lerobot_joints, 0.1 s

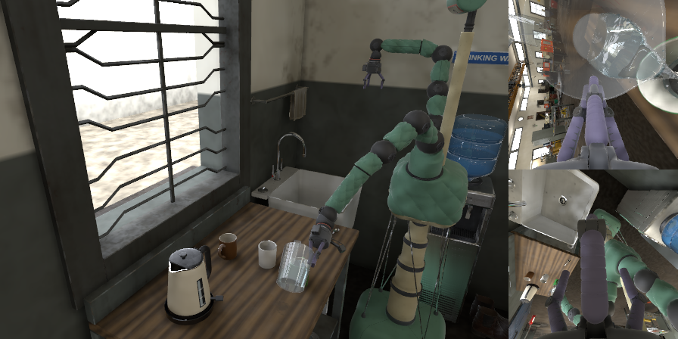R joints -3 5 -12 97 -20 91 33, 408 -304 659, 0 0 -100, -50 -87 1, 102. L joints 57 37 61 30 -127 50 98, 336 834 149, -8 92 -37, 72 -21 -66, 8. Torso joints 457. Camera 23 1877 940, 44 -82 -36, -88 -48 1
{"right_j1.pos": -2.9, "right_j2.pos": 5.0, "right_j3.pos": -12.5, "right_j4.pos": 97.5, "right_j5.pos": -20.2, "right_j6.pos": 91.1, "right_j7.pos": 32.7, "right_grip.pos": 100, "left_j1.pos": 56.8, "left_j2.pos": 37.4, "left_j3.pos": 61.3, "left_j4.pos": 29.8, "left_j5.pos": -127.4, "left_j6.pos": 50.3, "left_j7.pos": 98.1, "left_grip.pos": 8, "t1.pos": 457.5}

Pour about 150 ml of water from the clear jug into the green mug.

{"right_j1.pos": -2.9, "right_j2.pos": 4.9, "right_j3.pos": -12.5, "right_j4.pos": 97.5, "right_j5.pos": -20.1, "right_j6.pos": 91.1, "right_j7.pos": 32.6, "right_grip.pos": 100, "left_j1.pos": 56.7, "left_j2.pos": 37.6, "left_j3.pos": 61.8, "left_j4.pos": 29.4, "left_j5.pos": -128.4, "left_j6.pos": 51.4, "left_j7.pos": 98.9, "left_grip.pos": 0, "t1.pos": 457.6}
